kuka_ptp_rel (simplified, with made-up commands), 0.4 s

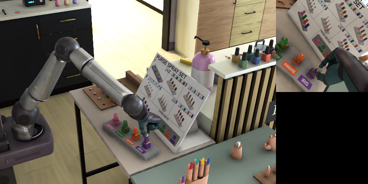R joints 18 36 -38 87 64 68 -103, 506 -279 101, 0 1 -100, 91 42 0, 4, tips 15 33 124, 16 60 126, 6 44 74, -10 40 66, -21 39 59. Torso joints 558. Base. Camera -84 -1344 1033, 39 76 -51, 89 -45 1

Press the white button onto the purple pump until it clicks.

GRIP(0.0)
SET_thumb({thumb_x 1.0, thumb_y 11.1, thumb_z -3.9})
SET_index({index_x 2.0, index_y -11.8, index_z -4.9})
SET_middle({middle_x 0.1, middle_y 0.1, middle_z -3.0})
SET_ring({ring_x 0.1, ring_y -0.6, ring_z -2.2})
SET_little({little_x 0.7, little_y 0.0, little_z -3.0})
